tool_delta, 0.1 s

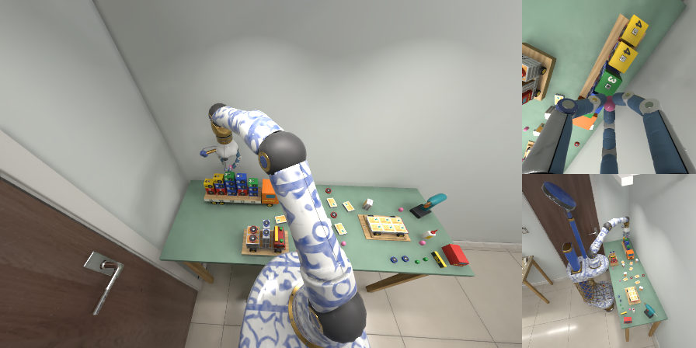R -136 556 530, 0 100 1, 5 -1 100, 12, tips 0 -13 146, 12 7 146, -12 8 146. Base. Camera 800, 0 75 66, 100 0 0

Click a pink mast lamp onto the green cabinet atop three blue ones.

R501499503500500500489t500514492i481490488m519490488 B500500500
